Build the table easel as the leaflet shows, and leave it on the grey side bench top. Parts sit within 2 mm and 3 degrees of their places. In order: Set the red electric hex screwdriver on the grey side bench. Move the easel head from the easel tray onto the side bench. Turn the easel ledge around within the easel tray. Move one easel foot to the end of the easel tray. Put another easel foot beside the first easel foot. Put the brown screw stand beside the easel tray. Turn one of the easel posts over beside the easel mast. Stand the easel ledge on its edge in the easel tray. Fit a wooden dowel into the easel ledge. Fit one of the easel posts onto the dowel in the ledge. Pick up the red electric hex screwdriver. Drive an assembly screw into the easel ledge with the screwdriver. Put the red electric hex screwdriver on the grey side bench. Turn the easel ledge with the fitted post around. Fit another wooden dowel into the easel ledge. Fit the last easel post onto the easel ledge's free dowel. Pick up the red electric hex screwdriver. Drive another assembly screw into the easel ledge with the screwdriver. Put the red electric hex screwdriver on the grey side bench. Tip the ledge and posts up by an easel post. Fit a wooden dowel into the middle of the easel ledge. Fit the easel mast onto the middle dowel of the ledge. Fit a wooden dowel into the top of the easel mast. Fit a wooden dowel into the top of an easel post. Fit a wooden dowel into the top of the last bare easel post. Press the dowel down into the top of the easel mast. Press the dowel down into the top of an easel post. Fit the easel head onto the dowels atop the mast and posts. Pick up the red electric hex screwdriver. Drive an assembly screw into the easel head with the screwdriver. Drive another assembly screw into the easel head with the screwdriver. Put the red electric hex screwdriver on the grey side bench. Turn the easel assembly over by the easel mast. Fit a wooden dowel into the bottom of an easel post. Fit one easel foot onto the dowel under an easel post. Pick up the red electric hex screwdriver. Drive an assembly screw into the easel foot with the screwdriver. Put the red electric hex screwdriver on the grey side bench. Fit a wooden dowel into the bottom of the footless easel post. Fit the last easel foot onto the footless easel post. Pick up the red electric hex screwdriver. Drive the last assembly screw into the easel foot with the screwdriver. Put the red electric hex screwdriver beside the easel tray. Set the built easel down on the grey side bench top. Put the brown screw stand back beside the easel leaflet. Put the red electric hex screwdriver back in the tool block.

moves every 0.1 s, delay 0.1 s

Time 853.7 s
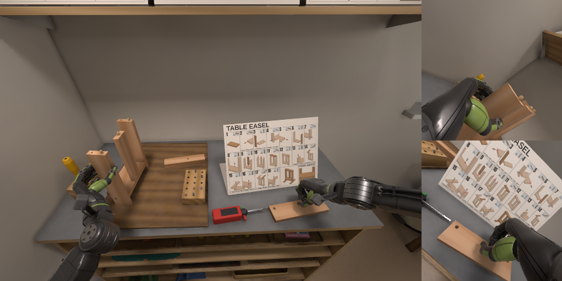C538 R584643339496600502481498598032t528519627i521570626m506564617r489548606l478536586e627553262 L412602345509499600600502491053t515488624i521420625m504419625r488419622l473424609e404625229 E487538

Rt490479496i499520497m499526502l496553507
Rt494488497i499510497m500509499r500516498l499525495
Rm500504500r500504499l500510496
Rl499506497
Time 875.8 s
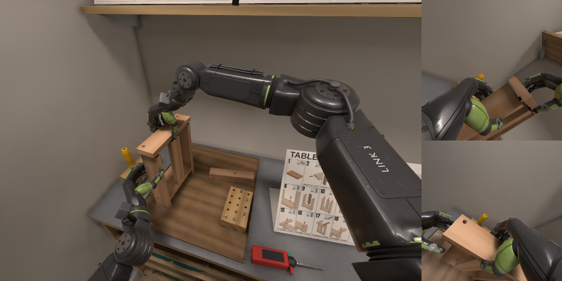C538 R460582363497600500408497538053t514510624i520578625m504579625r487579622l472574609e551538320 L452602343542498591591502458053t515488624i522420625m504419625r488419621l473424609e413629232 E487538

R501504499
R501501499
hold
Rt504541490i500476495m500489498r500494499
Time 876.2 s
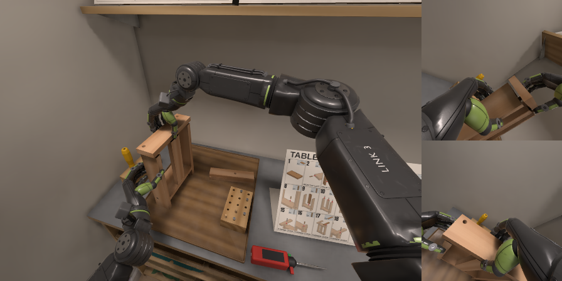C538 R460582363497600499408497538053t514510624i520578625m504579625r487579622l472574609e551538320 L452602343542498591591502458053t515488624i522420625m504419625r488419621l473424609e413629232 E487538

Rt501514499i500492499m500496499r500498500
Rt500499500i500501500m500501500r500501500l500501500
Rt500497500i500503500m500503500r500503500l500504500 Li498531492r501507500
Rt500496499i500505500m500505500r500505500l500506500
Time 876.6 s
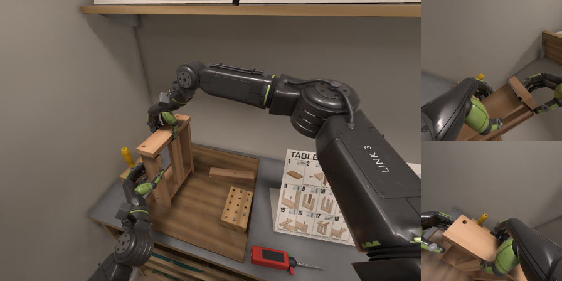C538 R460582363497600500408497538057t514507624i521580625m503580625r487580622l472574609e551538320 L452602343542498591591502458053t515488624i522420625m504419625r488419621l473424609e413629232 E487538

Rt501490499i500513500m500513500r500512500l500516499
Rt501495500i500509500m500509500r500507500l499515499
Rt501500501i500503500m500503500l501509499
Rt500504501r501500500
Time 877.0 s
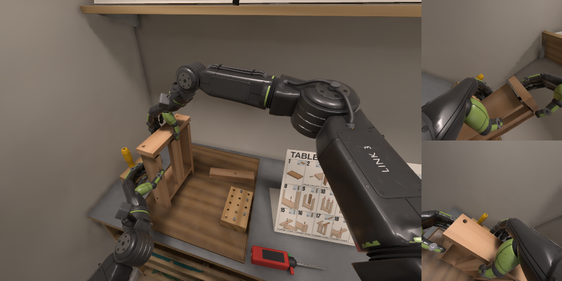C538 R460582363497600499408497538075t515500624i521591626m503591625r487590622l471592608e551538320 L452602343542498591591502458053t515488624i520420625m504419625r488419622l473424609e413629232 E487538

Rl501499500
Rt500502500
hold
hold
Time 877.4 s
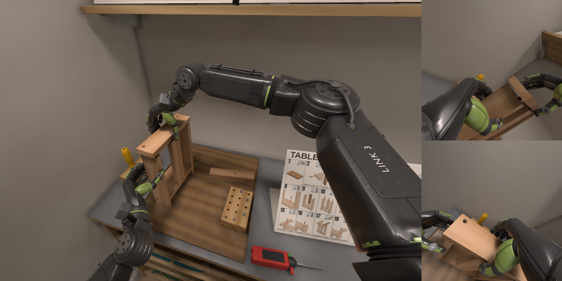C538 R460582363497600499408497538070t515504625i521589626m503589625r488590622l473591608e551538320 L452602343542498591591502458053t515488624i520420625m504419625r488419622l473424609e413629232 E487538

R501489498l500499500
R502479498
R501473499499502501500l500501500
R501472499498505502500e498486496
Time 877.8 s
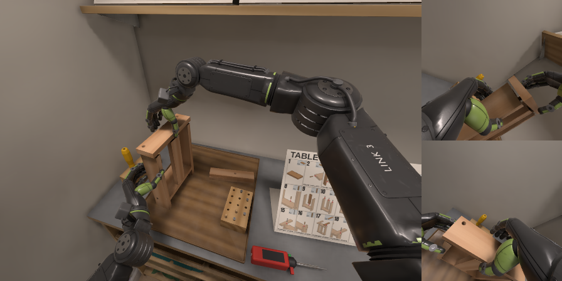C538 R460577363497600499408497539070t515504624i521589626m503589625r488590622l473590608e551535319 L452602343542498591591502458053t515488624i520420625m504419625r488419622l473424609e413629232 E487538

R500480499498510504500
R499491499497514505500
R499497499497516505500
R499497499497516505500
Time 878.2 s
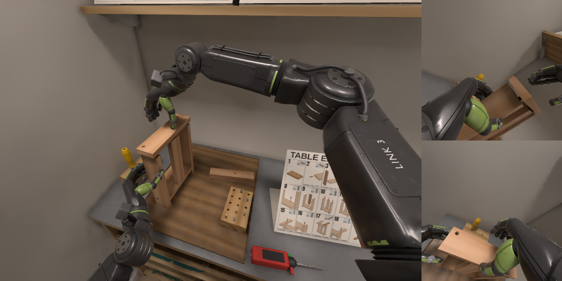C538 R459570363491599496416494554070t515504624i521589626m503589625r488590622l473592608e553531318 L452602343542498591591502458053t515488624i520420625m504419625r488419622l473424609e413629232 E487538

R499497498496516506500
R499498499496517506500
R498498499497517506500e501488495
R498498498497516506500
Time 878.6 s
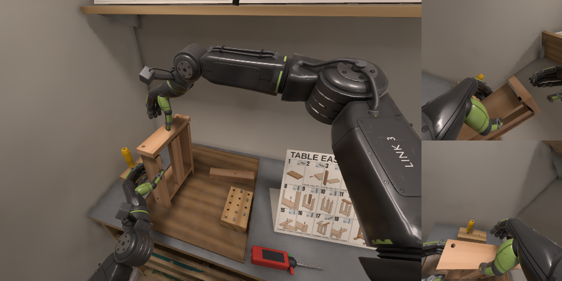C538 R458570363481598494433491574070t515504624i521589626m503589625r488590622l473592608e555527316 L452602343542498591591502458053t515488624i520420625m504419625r488419622l473424609e413629232 E487538

R498498498496516505500
R499498498496517505500
R499498498496517506500
R499498498497516506500e495489495
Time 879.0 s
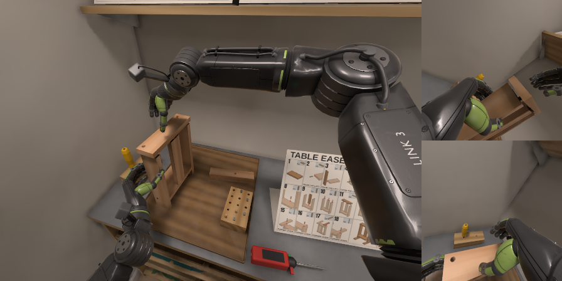C538 R457569363472596495455491589070t515504624i521589626m503589625r488590622l473592608e554522314 L452602343542498591591502458053t515488624i520420625m504419625r488419622l473424609e413629232 E487538

R498498498497516505500
R498498498496517505500
R498498499496517506500
R498498498496516506500
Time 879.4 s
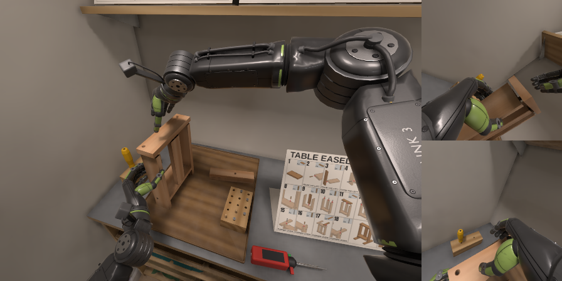C538 R456569363463593498479493598070t515504624i521589626m503589625r488590622l473592608e551518312 L452602343542498591591502458053t515488624i520420625m504419625r488419622l473424609e413629232 E487538

R498498497496516505500e490492495
R499498498497516505500
R499498498497514505500
R500499499497511504500
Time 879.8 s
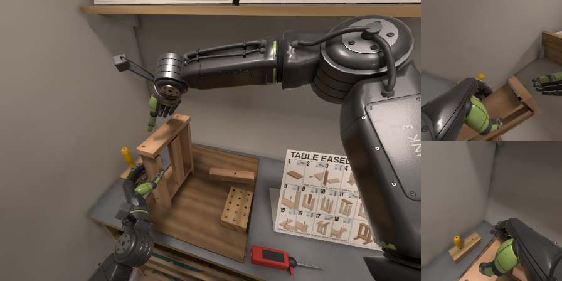C538 R454569362456590504503498600070t515504624i521589626m503589625r488590622l473592608e547515310 L452602343542498591591502458053t515488624i520420625m504419625r488419622l473424609e413629232 E487538

R500499499499508502500
R500499499499505501500
hold
hold
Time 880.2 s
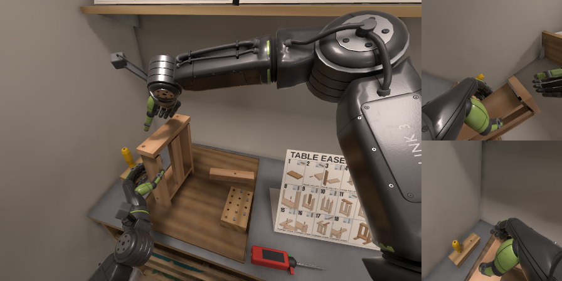C538 R454569362453588506514501599070t515504624i521589626m503589625r488590622l473592608e546515310 L452602343542498591591502458053t515488624i520420625m504419625r488419622l473424609e413629232 E487538

hold
Rt505503501i501503499
Rt531520499i502518496m500511501r499504500
Rt552545487i503533489m500531498r498519498l497506497
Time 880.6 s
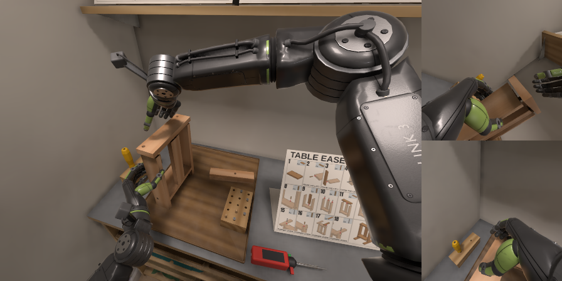C538 R454569362453588506514501599069t519506625i521591625m503590625r488590622l473592608e546515310 L452602343542498591591502458053t515488624i520420625m504419625r488419622l473424609e413629232 E487538

Rt548566468i504542479m501546490r497533492l493517491
Rt515573455i504530481m501543481r496545479l490526482
Rt487556462i502516487m501530480r497533480l491523482
Rt482530479i501507493
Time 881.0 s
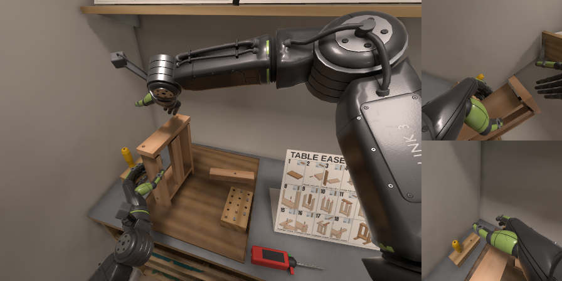C538 R454569362453588506514501599040t573584587i526636604m504642612r484635608l464614595e546515310 L452602343542498591591502458053t515488624i520420625m504419625r488419622l473424609e413629232 E487538

Ri500497503m500504496l498504496
Rt499496505i498461519m500475517r500491507l500499500
Rt499483517i496416504m500419517r503445522l503476515
Rt489472523i495413461m501396477r506404496l511434510
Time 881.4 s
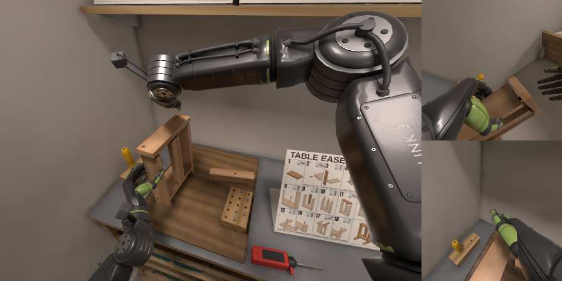C538 R454569362453588506514501599008t558599579i525612618m504633618r483635607l461619589e546515310 L452602343542498591591502458053t515488624i520420625m504419625r488419622l473424609e413629232 E487538

Rt477471519i496450445m501426440r506413453l516421477
Rr502456442l512448453
Rt489493502r501492466l507484463
Rt498496501i500500496m500500494l503500486
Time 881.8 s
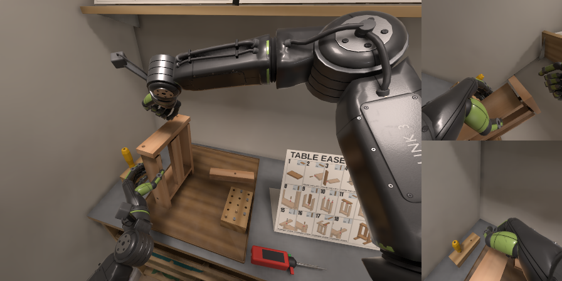C538 R454569362453588506514501599000t536569601i520542566m505540567r490537566l477536564e546515310 L452602343542498591591502458053t515488624i520420625m504419625r488419622l473424609e413629232 E487538

Rt499497502m500500498r500501495l501500495
R501504499t499497501l501501496
R501512499l500501497
R501520499501500500500 Lt504447480r500508499
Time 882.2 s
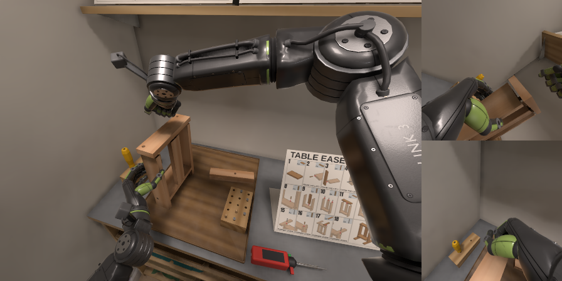C538 R454570362453588506514501599000t535566602i520542563m505540564r490538559l478537555e546516311 L452602343542498591591502458053t515488624i520420625m504419625r488419622l473424609e413629232 E487538

R502524499e500514508
R501523498e501517509
R501518499e500513507
R501514499e498508504
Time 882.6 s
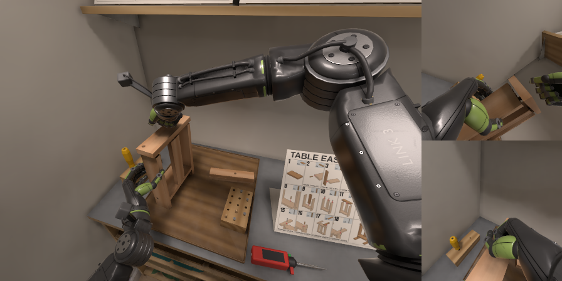C538 R454580362453588507514500599000t535565602i520542563m505540564r490538559l478537555e546521314 L452602343542498591591502458053t515488624i520420625m504419625r488419622l473424609e413629232 E487538

R501510499
R500507498
R501506498
R501509497
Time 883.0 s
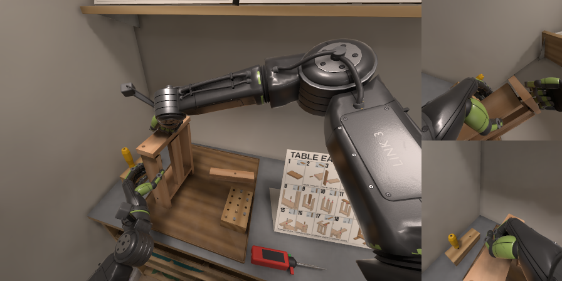C538 R454584363453588507514499599000t535565602i520542563m505540564r490538559l478537555e545523314 L452602343542498591591502458053t515488624i520420625m504419625r488419622l473424609e413629232 E487538

R500512497
R500515497r501500500
R500516497
R499516497e501513506
